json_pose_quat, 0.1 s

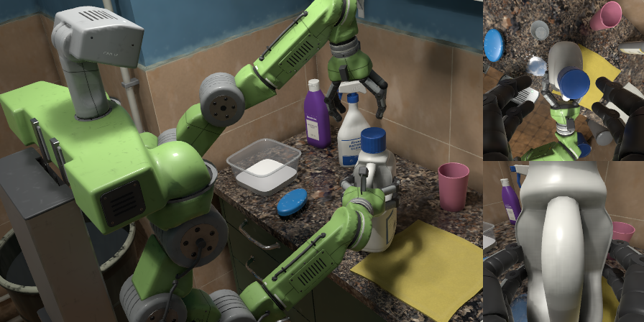R 606 -110 1074, 80 56 -22, 57 -82 0, 77, tips 19 -46 146, 18 48 147, -18 51 147, -18 -49 146. L 605 -79 1265, 16 -6 -99, 53 -83 14, 78, tips 18 47 147, 18 -47 147, -18 -47 147, -18 47 147. Camera -253 -1023 1902, 43 75 -50, 82 -56 -14
{"right": {"position": [0.606, -0.110, 1.074], "rotation": [0.186, -0.745, -0.234, -0.596], "gripper": 0.077, "thumb": [0.019, -0.046, 0.146], "index": [0.018, 0.048, 0.147], "middle": [-0.018, 0.051, 0.147], "ring": [-0.018, -0.049, 0.146]}, "left": {"position": [0.605, -0.079, 1.265], "rotation": [0.053, 0.955, 0.283, 0.067], "gripper": 0.078, "thumb": [0.018, 0.047, 0.147], "index": [0.018, -0.047, 0.147], "middle": [-0.018, -0.047, 0.147], "ring": [-0.018, 0.047, 0.147]}}

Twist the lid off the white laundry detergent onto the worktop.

{"right": {"position": [0.594, -0.112, 1.078], "rotation": [0.188, -0.742, -0.235, -0.599], "gripper": 0.062, "thumb": [0.018, -0.005, 0.135], "index": [0.018, -0.013, 0.124], "middle": [-0.018, -0.011, 0.127], "ring": [-0.018, 0.013, 0.124]}, "left": {"position": [0.599, -0.098, 1.259], "rotation": [0.051, 0.972, 0.220, 0.060], "index": [0.018, -0.047, 0.146], "middle": [-0.018, -0.047, 0.146], "ring": [-0.018, 0.047, 0.146]}}
